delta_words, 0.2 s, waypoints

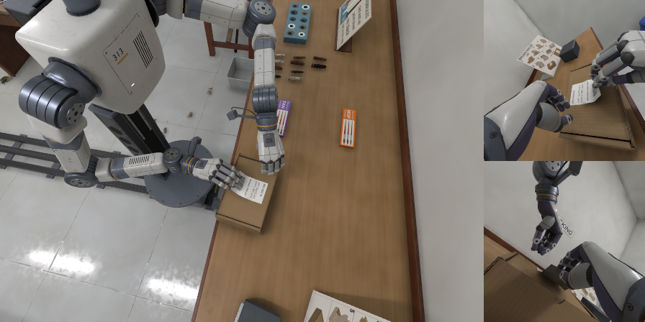R -44 763 293, 80 46 -37, 45 -88 -12, 0, tips 16 47 121, 24 55 126, 4 56 126, -12 52 120, -27 52 109. L 52 749 331, 1 99 -16, -13 16 98, 12, tips 15 -33 125, 21 -60 125, 4 -61 125, -12 -61 122, -28 -63 109. Base. Camera 1676, -3 90 42, 100 3 0

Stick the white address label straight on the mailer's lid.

R near 2 tipaway 0t504524486i496480491m501490495r500500500l500499500 L left 16 down 10 near 55 tipaway 6 ccw 3 tipleft 1 open 1t500501499i500500501m500500501l500500500 B500500500
